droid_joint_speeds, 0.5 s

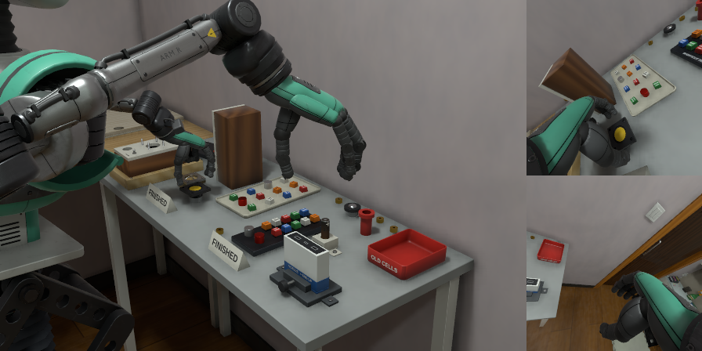R joints 84 138 -53 139 90 -75 47, 261 -479 343, 1 -1 -100, 77 -63 1, 60, tips 15 9 124, 21 84 125, 4 84 125, -12 85 122, -27 87 109. L joints 66 54 -78 113 36 -66 64, 507 152 74, -1 0 -100, -100 7 1, 70, tips 15 -5 124, 24 -89 126, 6 -90 125, -10 -40 66, -21 -39 59. Torso joints 262. Base. Camera -293 -982 645, 62 68 -39, 73 -68 -3

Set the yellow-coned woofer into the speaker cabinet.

[0.00, 0.00, 0.00, 0.00, 0.00, 0.00, 0.00, 0.37, 0.000, 0.000, 0.000, 0.000, 0.000, 0.000, 0.000, 0.000, 0.000, 0.000, 0.000, 0.000, 0.000, 0.000, 0.000, -0.03, 0.00, -0.08, -0.12, -0.06, 0.16, 0.00, 0.27, 0.000, 0.000, 0.000, 0.000, 0.000, 0.000, 0.000, 0.000, 0.000, 0.000, 0.000, 0.000, 0.000, 0.000, 0.000, 0.001, 0.000, 0.000, 0.000]
